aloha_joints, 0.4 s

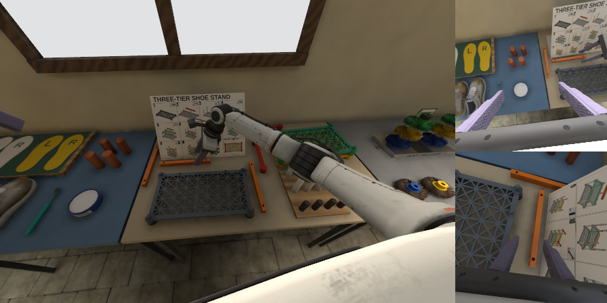R joints 60 10 -57 57 66 -71 -48, 614 -4 71, 16 43 -89, 98 -16 10, 57. L joints -16 117 38 103 112 -78 19, 478 368 419, 41 -7 -91, -18 -98 0, 128. Torso joints 396. Base. Head -15 47. Camera 147 -21 585, 66 -18 -73, -26 -97 0
[-0.283, 2.043, 0.665, 1.793, 1.961, -1.365, 0.323, 1.00, 1.041, 0.178, -0.988, 0.992, 1.144, -1.238, -0.835, 0.44, 0.396, 0.000, 0.000, 0.000, -0.260, 0.820]

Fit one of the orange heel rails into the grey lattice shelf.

[-0.283, 2.043, 0.665, 1.793, 1.961, -1.365, 0.323, 1.00, 0.991, 0.135, -1.023, 1.050, 1.015, -1.076, -0.775, 0.44, 0.396, 0.000, 0.000, 0.000, -0.260, 0.820]
